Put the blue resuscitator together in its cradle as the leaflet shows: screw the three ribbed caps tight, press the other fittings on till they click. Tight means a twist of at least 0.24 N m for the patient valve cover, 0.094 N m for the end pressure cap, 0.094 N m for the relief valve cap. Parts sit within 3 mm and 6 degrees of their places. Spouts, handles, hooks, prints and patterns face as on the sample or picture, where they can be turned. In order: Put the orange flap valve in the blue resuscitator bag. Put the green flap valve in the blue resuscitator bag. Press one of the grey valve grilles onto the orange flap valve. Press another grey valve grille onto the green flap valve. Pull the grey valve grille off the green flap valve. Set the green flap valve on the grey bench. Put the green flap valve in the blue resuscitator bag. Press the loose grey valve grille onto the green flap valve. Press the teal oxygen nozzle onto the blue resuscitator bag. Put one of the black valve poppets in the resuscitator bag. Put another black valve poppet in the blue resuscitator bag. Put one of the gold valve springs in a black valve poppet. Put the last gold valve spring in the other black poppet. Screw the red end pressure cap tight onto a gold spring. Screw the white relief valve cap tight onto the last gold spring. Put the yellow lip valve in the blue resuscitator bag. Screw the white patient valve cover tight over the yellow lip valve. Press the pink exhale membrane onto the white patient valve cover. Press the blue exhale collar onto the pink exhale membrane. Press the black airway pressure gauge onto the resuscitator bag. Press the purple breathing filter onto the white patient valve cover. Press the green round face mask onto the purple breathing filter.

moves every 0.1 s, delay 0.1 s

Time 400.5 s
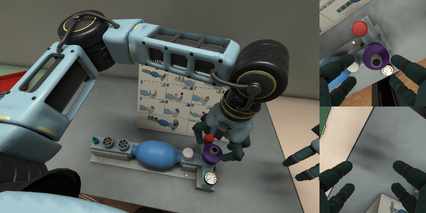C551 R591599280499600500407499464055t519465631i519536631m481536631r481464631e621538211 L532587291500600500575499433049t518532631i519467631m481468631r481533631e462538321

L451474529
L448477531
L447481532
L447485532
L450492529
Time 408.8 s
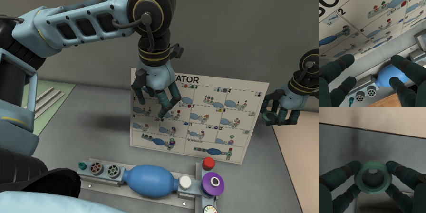C551 R595606323501600501500501400032t520477630i519525631m481525631r481475630e607542249 L496576313500600499575499433049t518532631i519467631m481467631r481533631e422541319

R479465448499488501500
R472467449499488501500
R465471451499488501500
R460474453499488500500
R455477456499488500500e502488485
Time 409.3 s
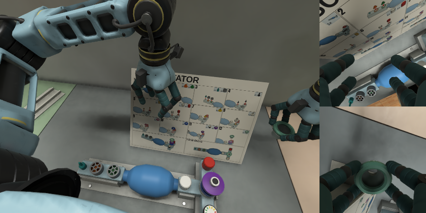C551 R585592302500600501517501401032t520477630i519525631m481525631r481475630e616535232 L496576313500600499575499433049t518532631i519467631m481467631r481533631e422541319

R452479459499488500500e499487491
R449481461498488501500t498529486e496486498
R447483463498488501500
R445486465499488501500
R443489467499488500500
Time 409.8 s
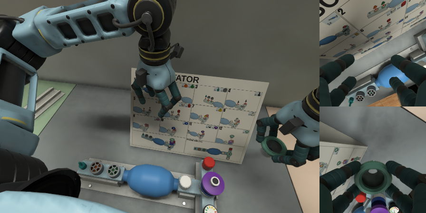C551 R565584285501600501534501406032t519477630i519525631m481525631r481475630e616529228 L496576313500600500575500433049t518532631i519467631m481467631r481533631e423541319

R441491469499488500500
R440494471499488501500
R442497474499488501500
R448501478499488501500e475485529
R461504484499491501500
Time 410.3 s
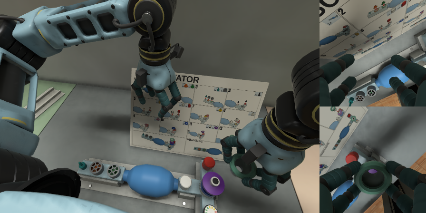C551 R540581273501600501550500413032t519477630i519525631m481525631r481475630e609523237 L496576313500600500575500433049t518532631i519467631m481467631r481533631e423541319

R473506489500493501500
R486505494
R494503497500498501500
hold
hold
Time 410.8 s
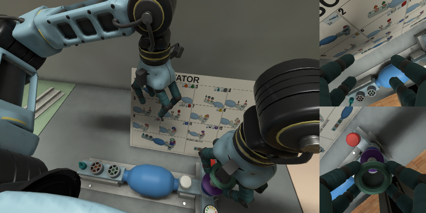C551 R532583270501600500556500417032t519477630i519525631m481525631r481475630e603520244 L496576313500600500575500433049t518532631i519467631m481467631r481533631e423541319

hold
R500505499
R500511500
R500514500
R500513500
R500511499
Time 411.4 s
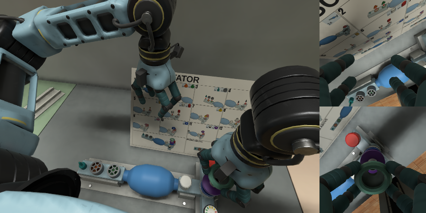C551 R531585270500600500556500417032t519477630i519525631m481525631r481475630e603521245 L496576313500600500575500433049t518532631i519467631m481467631r481533631e423541319

R500510498
R500510499
R500510499
R500509499
R500509499
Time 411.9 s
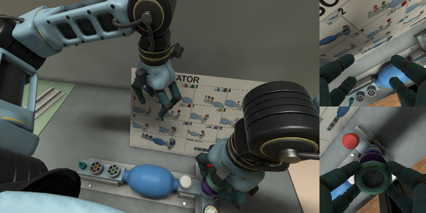C551 R532590270500600500556500417032t519477630i519525630m481525631r481475630e603523246 L496576313500600500575500433049t518532631i519467631m481467631r481533631e423541319

R500512499
R500513499
R500514499t500530485i500454471m500454471
hold
R500513499
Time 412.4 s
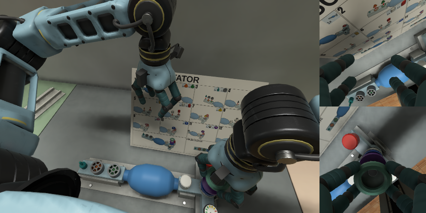C551 R532591271500600500556500417032t519477629i519525630m481525630r481475630e603523247 L496576313500600500575500433049t518532631i519467631m481467631r481533631e423541320

hold
hold
R500508499
R500505499t499523491i500463482m500463482r500537482
R500503499t500508498i500486496m500486496r500514496
R500503499t500499500i500501500m500501500r500499500
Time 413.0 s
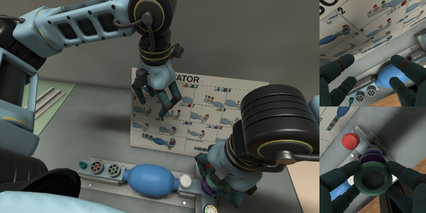C551 R532591271500600500557500418032t520477629i519525630m481525630r481475630e603523247 L496576313500600500575500433049t518532631i519467631m481467631r481533631e423541319

R500502499t500497500i500502500m500502500r500497500
R500501499t500496500i500504500m500504500r500496500
Rt499492501i500506500m500506500r500493500
Rt499492502i500507501m500507501r500493501
Rt499495502i500504501m500505501r500496501
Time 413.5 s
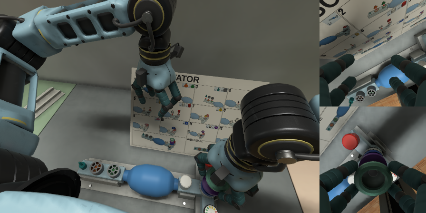C551 R531591270500600500556500417043t520471629i519530630m481530630r481470630e603523247 L496576313500600500575500433049t518532631i519467631m481467631r481533631e423541319

Rm500502501
hold
R500499499
R500494499
R501486498
R503475497
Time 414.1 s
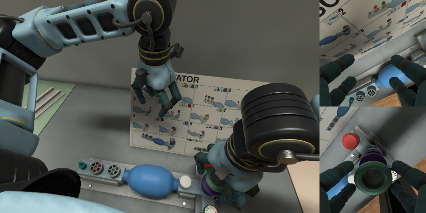C551 R531590270500600500556500417052t519466631i519534631m481534631r481466631e603523247 L496576313500600500575500433049t518532631i519467631m481467631r481533631e423541319

R507465496e506487483
R516457492
R525453488t500494500i500506500m500505500r500494500
R533453483t500491500i500509500m500509500r500491500
R538454482
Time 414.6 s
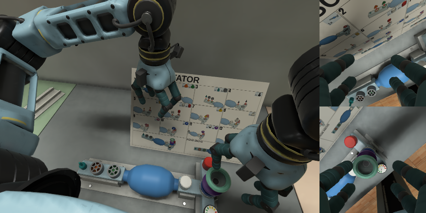C551 R537574268500600500556500417057t519463631i519537631m481536631r481464631e606519238 L496576313500600499575499433049t518532631i519467631m481467631r481533631e423541319

R540456480r500495500
R540459481
R537466482
R533474484
R524487488
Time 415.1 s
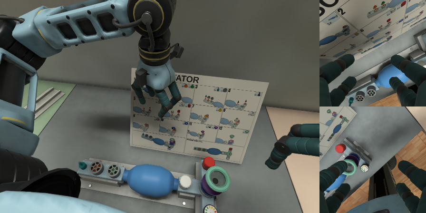C551 R553557260499600501556501417069t519458631i519543631m481543631r481458631e615521221 L496576313500600500575499433049t518532631i519467631m481467631r481533631e423541319

R515497492
R507503496
hold
hold
hold
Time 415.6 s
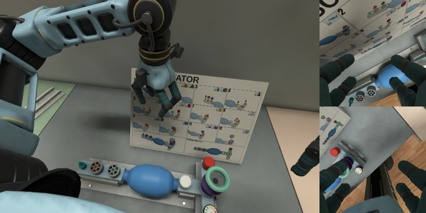C551 R559555258500600500556500417069t519458631i519543631m481543631r481458631e617524215 L496576313500600500575500433049t518532631i519467631m481467631r481533631e423541319

hold
hold
hold
hold
hold
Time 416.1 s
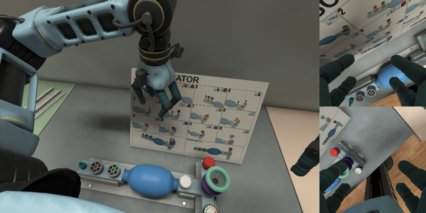C551 R559555258500600500556500417069t519458631i519543631m481543631r481458631e617524215 L496576313500600500575500433049t518532631i519467631m481467631r481533631e423541319

hold
hold
hold
hold
hold
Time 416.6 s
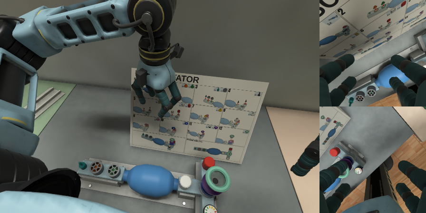C551 R559555258500600500556500417069t519458631i519543631m481543631r481458631e617524215 L496576313500600500575500433049t518532631i519467631m481467631r481533631e423541319

done
